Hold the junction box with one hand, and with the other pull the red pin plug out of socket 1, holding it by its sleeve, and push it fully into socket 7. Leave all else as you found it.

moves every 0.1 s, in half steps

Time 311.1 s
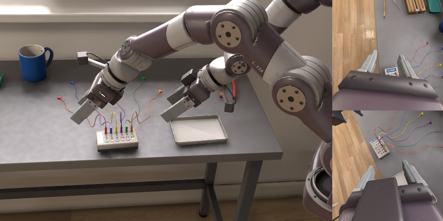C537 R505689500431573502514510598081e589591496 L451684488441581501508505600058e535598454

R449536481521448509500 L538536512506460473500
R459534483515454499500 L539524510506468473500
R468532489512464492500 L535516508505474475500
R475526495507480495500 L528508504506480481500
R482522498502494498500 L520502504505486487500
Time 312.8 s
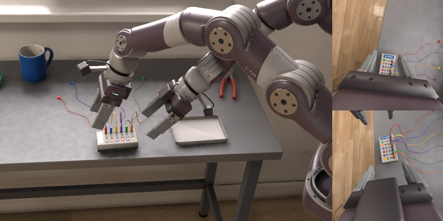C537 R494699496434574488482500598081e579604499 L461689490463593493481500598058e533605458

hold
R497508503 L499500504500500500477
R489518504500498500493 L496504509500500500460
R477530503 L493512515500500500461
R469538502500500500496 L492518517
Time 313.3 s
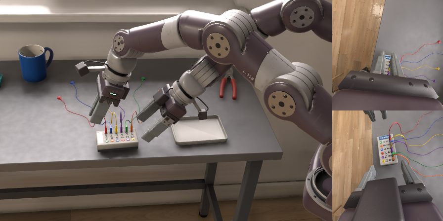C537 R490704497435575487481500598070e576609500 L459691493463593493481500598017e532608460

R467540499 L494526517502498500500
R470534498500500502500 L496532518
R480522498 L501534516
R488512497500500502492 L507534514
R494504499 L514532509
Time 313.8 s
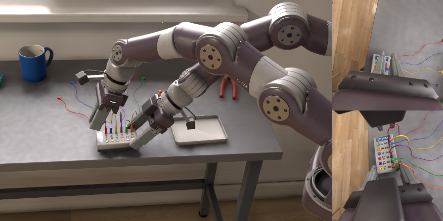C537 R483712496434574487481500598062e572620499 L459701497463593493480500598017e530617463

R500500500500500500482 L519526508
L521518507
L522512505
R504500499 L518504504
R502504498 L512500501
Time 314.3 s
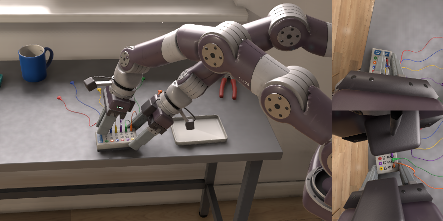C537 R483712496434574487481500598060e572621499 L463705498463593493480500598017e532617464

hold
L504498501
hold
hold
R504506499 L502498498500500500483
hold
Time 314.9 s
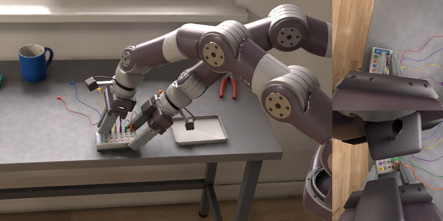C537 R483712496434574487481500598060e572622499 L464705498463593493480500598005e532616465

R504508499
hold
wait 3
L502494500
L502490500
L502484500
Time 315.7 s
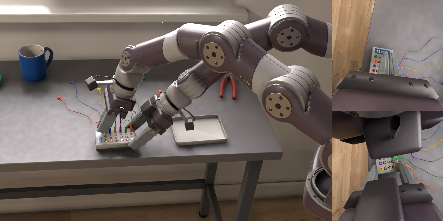C537 R482712496434574487481500598060e572622499 L463705498463593493480500598004e532616465

R506508499 L502480500
R508508500 L504476501
L504478501
L505484497
L504488491
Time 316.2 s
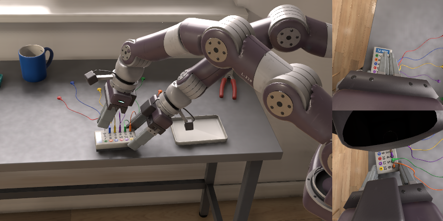C537 R482712496434574487481500598060e572622499 L464700498463593493480499598004e533613464

L506492481
L507496475
L508498473
L510500473498500500500
L508502481
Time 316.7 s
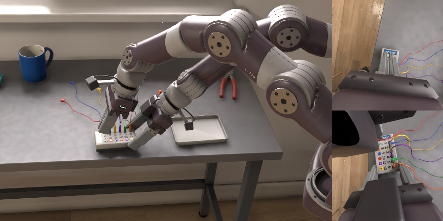C537 R482712496434574487481500598060e572622499 L465700491463593493480500598004e533608461

L504502489
hold
L502500498
hold
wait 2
L502498500
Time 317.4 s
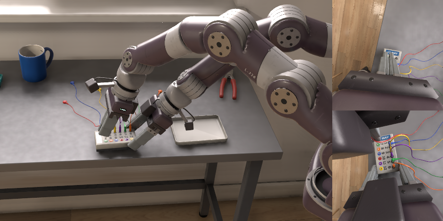C537 R482712496434574487481500598060e572622499 L465701490463593492480500598004e533608460

L500500498
L500504498
L502508500
L502510500
L502508500
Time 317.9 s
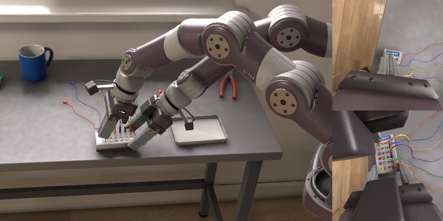C537 R482712496434574487481500598060e572622499 L465702490463593493480500598004e532609460

L502510500
L502512500
L502512500
L502512500
L502514500
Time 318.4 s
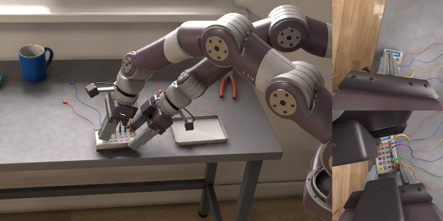C537 R482712496434574487481500598060e572622499 L465705490463593492480500598004e532610461

L502516498
hold
hold
R508506500 L502504500
R508504500 L502500500500500500515
R508502500
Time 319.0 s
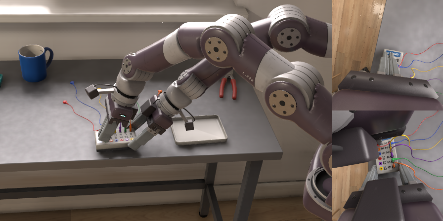C537 R482712496434574487481500598060e572622499 L465705490463593492480500598016e532611461

R508500500500500500515 L500496500
L497488497
R508498500 L493478496
R512490501 L487462493
R520480504 L486446491500500500503
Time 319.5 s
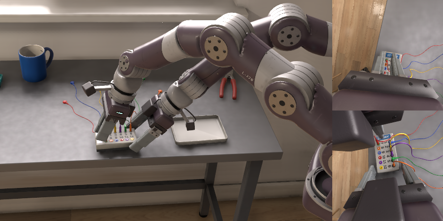C537 R483711496434574487481500598075e572620499 L462701489463593493480500598019e532609460

R531466507 L490434490
R543456507 L494432490500500500511
R552448507 L498440491
R551448509 L501452494500500500511
R545454508 L503466497
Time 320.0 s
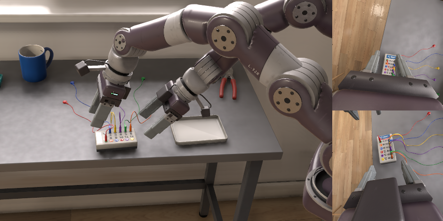C537 R493700499434574487481500598075e579605501 L460686487463593493481500598044e534601456

R538464506 L502478498
R528476504 L502490498
R520484502
hold
hold
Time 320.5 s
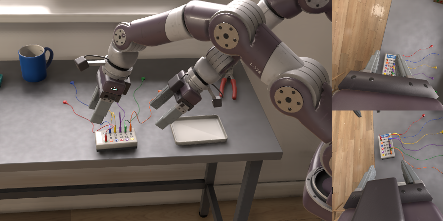C537 R499693500434574487481500598075e583598501 L460683486463593493481500598044e534600455

hold
hold
hold
hold
hold
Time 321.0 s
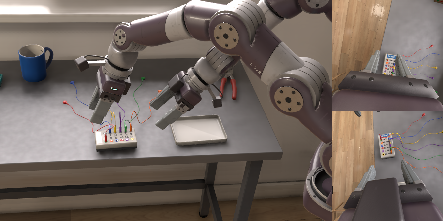C537 R499694500434574487481500598075e583598501 L460683486463593493481500598044e534600455

hold
hold
hold
hold
hold
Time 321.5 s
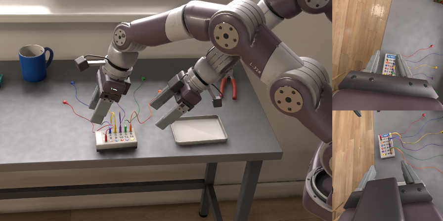C537 R499694500434574487481500598075e583598501 L460683486463593493481500598044e534600455

done
